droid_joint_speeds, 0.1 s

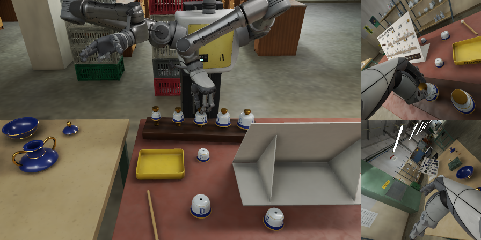R joints 29 107 -4 144 -141 96 8, 503 -449 1226, 100 -3 -6, -4 -98 -18, 104, tips 9 -10 133, 26 112 135, 7 113 135, -11 44 71. L joints 119 16 -97 97 -93 86 -46, 481 -109 980, 0 -1 -100, -86 -51 1, 17, tips 16 -33 134, 26 -66 135, 7 -66 135, -11 -45 63. Torso joints 676. Base. Camera 1397 -292 1505, -84 9 -53, 11 99 -1

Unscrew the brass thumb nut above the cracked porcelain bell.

[0.01, 0.00, 0.00, 0.00, 0.00, 0.01, 0.00, 0.00, 0.000, 0.000, 0.000, 0.000, 0.000, 0.000, 0.000, 0.000, 0.000, 0.000, 0.000, 0.000, -0.13, -0.33, -0.09, -0.84, 0.84, 0.68, 1.16, 0.98, 0.000, 0.000, 0.000, 0.000, 0.000, 0.000, 0.000, 0.000, 0.000, 0.000, 0.000, 0.000, 0.000, 0.000, 0.000, 0.00]
